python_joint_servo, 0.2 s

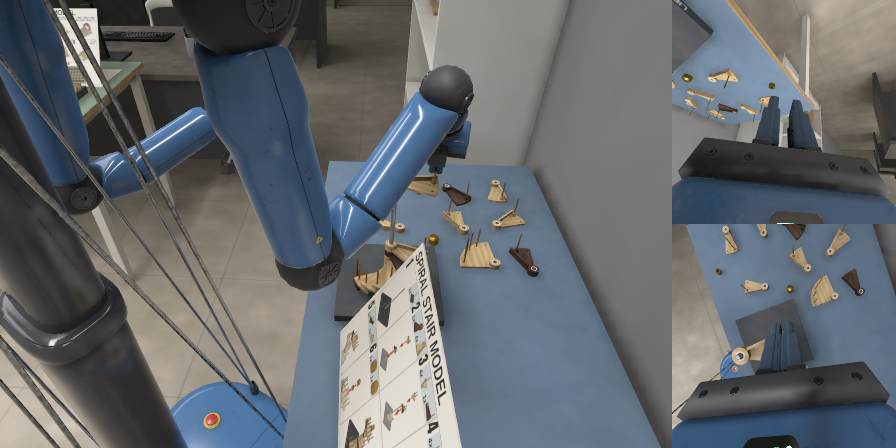R joints 14 3 126 17 -104 152, 499 -254 1066, 46 18 -87, 37 -93 0, 3. L joints -10 -13 116 1 -71 -1, 464 148 933, 52 -10 -85, 18 98 0, 16. Torso joints 786. Base. Camera -225 -547 1544, 62 46 -64, 59 -81 -2
right.servo_j([0.245, 0.054, 2.200, 0.301, -1.813, 2.659])
right.gripper.move(0.003)
left.servo_j([-0.168, -0.227, 2.026, 0.010, -1.246, -0.011])
left.gripper.move(0.016)
torso.move(0.786)
base.move(0.000, 0.000, 0.000)

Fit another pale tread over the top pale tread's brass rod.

right.servo_j([0.245, -0.014, 2.105, 0.292, -1.655, 2.612])
right.gripper.move(0.000)
